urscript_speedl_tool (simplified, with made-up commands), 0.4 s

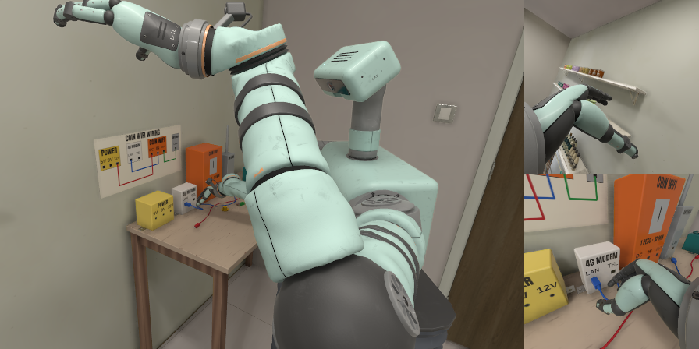R -233 559 1176, -69 71 -12, -17 -1 99, 16, tips 13 19 104, 13 60 105, 5 36 62. L -201 -24 424, -79 19 58, 61 38 70, 81, tips 13 10 103, 18 -89 104, 3 -89 105. Base. Camera 641, 2 33 94, 100 -7 0

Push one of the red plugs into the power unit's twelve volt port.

right: speedl(in_tool([-0.007, -0.021, -0.023, 0.49, 0.01, -0.49]), a=5)
right: rq_move(203)
right: set_thumb([0.000, 0.000, 0.000])
right: set_index([0.000, 0.000, 0.000])
right: set_middle([0.000, 0.000, 0.000])
left: speedl(in_tool([0.000, 0.000, 0.001, 0.00, 0.00, 0.00]), a=5)
left: rq_move(0)
left: set_thumb([0.000, 0.000, 0.000])
left: set_index([0.000, 0.000, 0.000])
left: set_middle([0.000, 0.000, 0.000])
set_base([0.000, 0.000, 0.000])
